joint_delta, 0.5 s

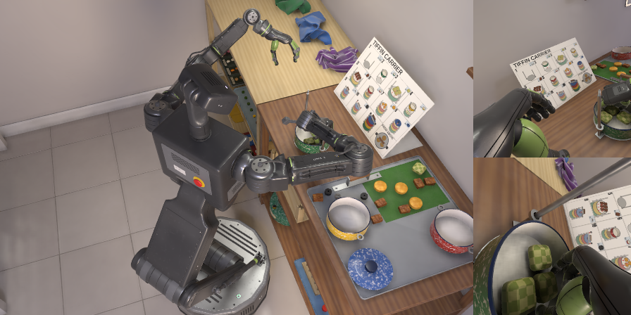R joints 93 49 -110 117 42 -72 65, 497 -221 853, 4 -31 -95, 98 18 -1, 35, tips 15 12 124, 15 81 126, 7 43 68, -9 40 60, -22 40 55. L joints 81 16 -41 52 92 -83 -16, 607 39 1067, -23 -39 -89, -60 78 -19, 60, tips 15 -9 125, 21 -85 125, 4 -84 125, -12 -85 122, -27 -87 109. Torso joints 369. Base. Camera -630 -669 2286, 47 38 -80, 59 -81 -4

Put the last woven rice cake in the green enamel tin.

R565503543519590449471507t500495500i500505500m500500505r499501505l500500503 L501500500500500500500500t500500500i500500500m500500500r500500500l500500500 B500500500
